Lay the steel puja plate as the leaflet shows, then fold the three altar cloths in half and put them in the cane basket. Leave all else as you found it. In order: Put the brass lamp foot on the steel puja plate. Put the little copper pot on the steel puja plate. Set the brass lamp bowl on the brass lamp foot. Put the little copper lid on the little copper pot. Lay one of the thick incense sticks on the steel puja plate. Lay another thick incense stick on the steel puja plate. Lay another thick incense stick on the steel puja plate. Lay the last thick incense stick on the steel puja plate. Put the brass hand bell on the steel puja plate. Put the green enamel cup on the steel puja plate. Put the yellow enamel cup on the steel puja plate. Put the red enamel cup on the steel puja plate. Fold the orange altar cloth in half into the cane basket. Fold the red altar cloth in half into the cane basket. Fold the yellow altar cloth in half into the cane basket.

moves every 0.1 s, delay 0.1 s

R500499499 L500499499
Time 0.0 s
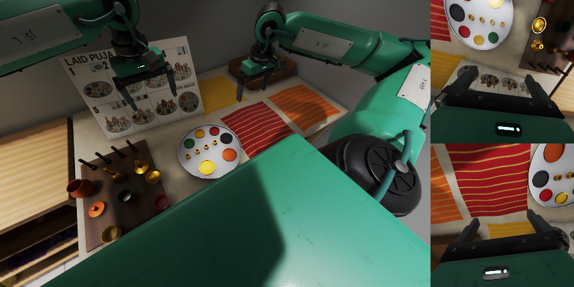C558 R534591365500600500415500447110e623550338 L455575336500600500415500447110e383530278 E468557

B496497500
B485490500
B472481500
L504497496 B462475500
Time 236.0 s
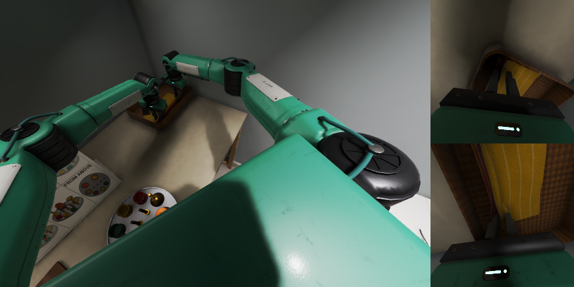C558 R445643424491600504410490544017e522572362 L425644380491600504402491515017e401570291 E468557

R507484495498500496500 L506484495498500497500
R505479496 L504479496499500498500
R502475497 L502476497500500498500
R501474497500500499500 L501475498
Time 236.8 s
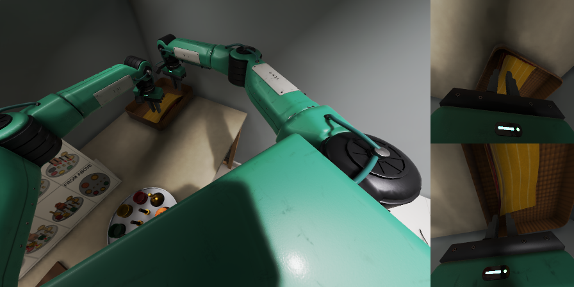C558 R447626422496600503410495544017e525563365 L427627379495600503401495515017e397561290 E468557

R499482498 L499482498
R500487498 L500488498
R500491498 L500491498
R500495498
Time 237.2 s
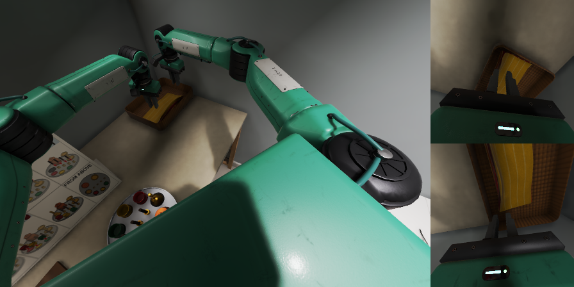C558 R447619422496600503410495544017e525560365 L427620379495600503401495515017e396558290 E468557

hold
hold
hold
R500495495500500500504 L500495495499500500504
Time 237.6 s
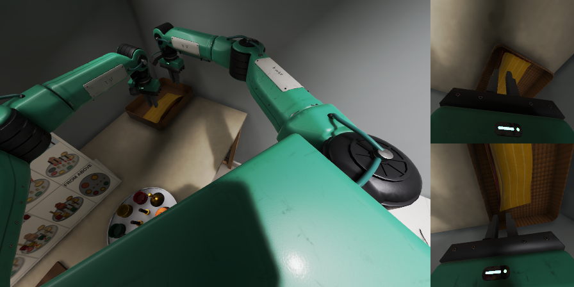C558 R447618422496600502410495544017e525560365 L427619378495600502401495515019e396558290 E468557

R500491491499500499514 L500491491499500499514
R499486487 L500486486
R498483484499499498512 L499483482500499498512
R498481480499499498500 L499481478499499497500
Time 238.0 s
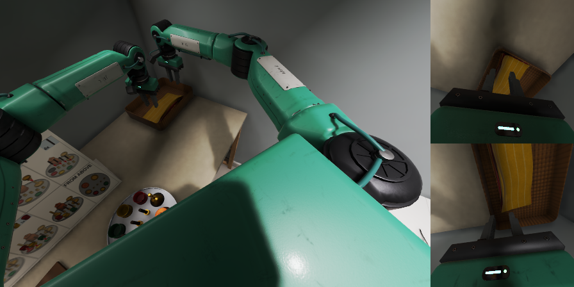C558 R446614417497600501410497543043e527557365 L427614374497600502401497515043e391555287 E468557

R498482477499499497507 L500482475498499497507
R498485476 L501485473
R498488475500499499505 L501489472499499499505
R499491475500498500500 L500491471500498500500
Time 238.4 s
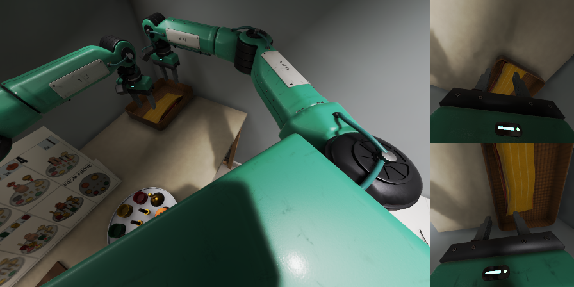C558 R445607406500600501409500541055e530554366 L427608361500600500401500513055e383553281 E468557

R499492475499498500505 L500491471500498500505
R500493474 L501491470500498500500
R500493473500499500505 L501492470499498500505
R500493473 L501493469
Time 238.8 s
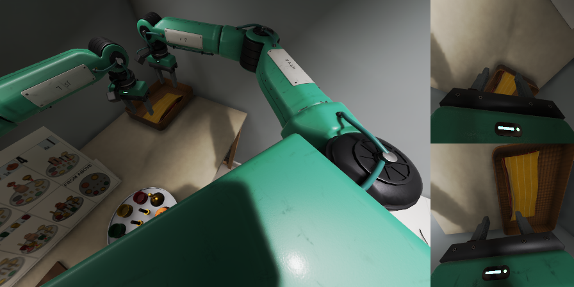C558 R445604396500600501408500540065e535553367 L428604349500600500401500510065e375551274 E468557

R500493472500499500505 L502494469500499500505
R500494471500498500500 L502495468500498499500
R501495471500498500505 L502496467499498499506
R502496471 L502496466499498500500
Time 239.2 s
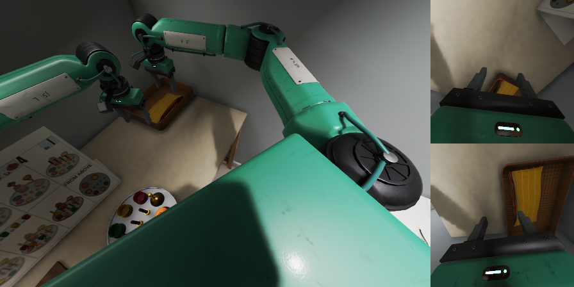C558 R446602384500600501407500538075e538552368 L429603335500600500400500508076e368551267 E468557

R502497471499499500504 L502497466500498500503
R502497473 L502498470
R502498478500499500500 L502498475
R502499485500499500500 L502499483499499500500
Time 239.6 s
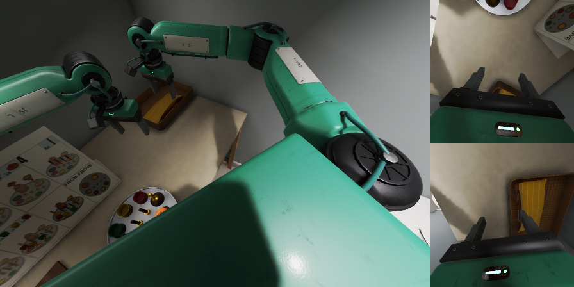C558 R446602374500600501407500536079e540552368 L429602325500600501400500506079e363550260 E468557

R502500490 L501499489
L501499494
R500499498
hold
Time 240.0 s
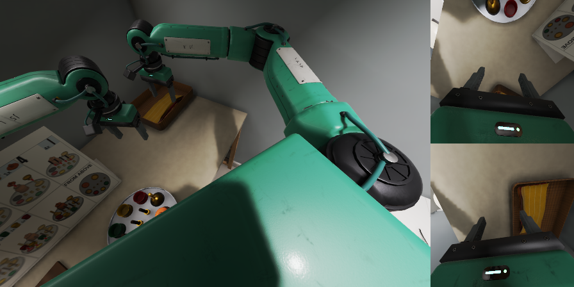C558 R446602372500600500407500536079e540553368 L429602322500600500400500505079e362550259 E468557

hold
R501499499
hold
hold
L501500500
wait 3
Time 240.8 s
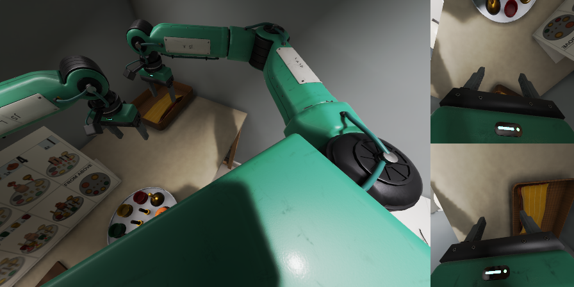C558 R446602372500600500407500536079e540552368 L430602322500600500400500505079e362550259 E468557

E508500
E532500
E565500
E597500
E615500
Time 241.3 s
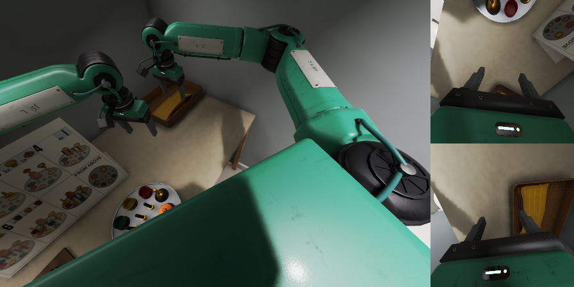C558 R478602380500600500417500556079e569552356 L451602335500600500404500527079e371550289 E481557

E614500
E595500
E561500
hold
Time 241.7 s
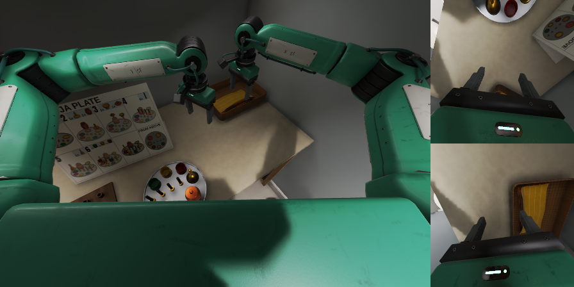C558 R542602376500600500448500585079e614552316 L498602346500600500424500565079e406550337 E506557

hold
hold
hold
hold
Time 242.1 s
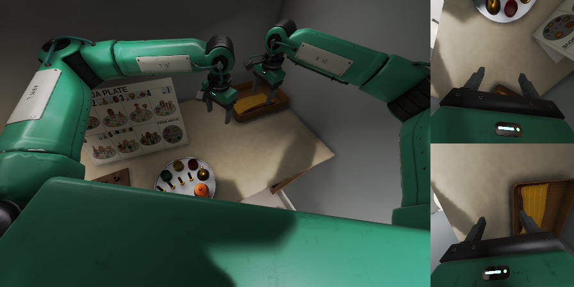C558 R548602374500600500451500587079e617552311 L503602346500600500426500568079e411550341 E508557

hold
hold
hold
hold
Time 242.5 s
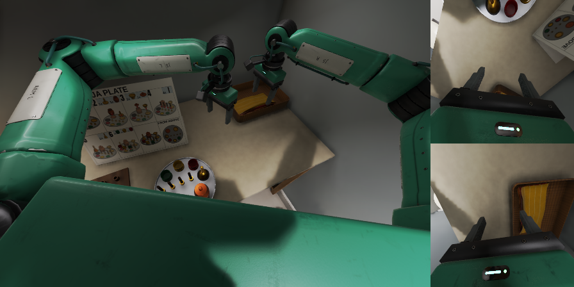C558 R548602374500600500451500587079e617552311 L503602346500600500426500568079e411550341 E508557

hold
hold
hold
hold
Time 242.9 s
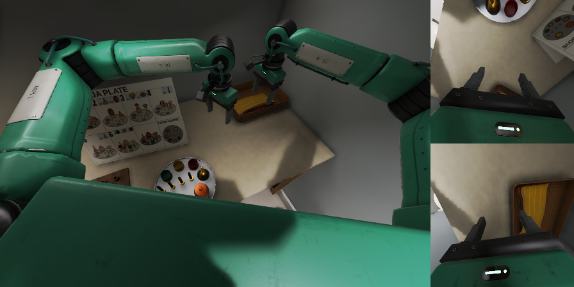C558 R548602374500600500451500587079e617552311 L503602346500600500426500568079e411550341 E508557

done
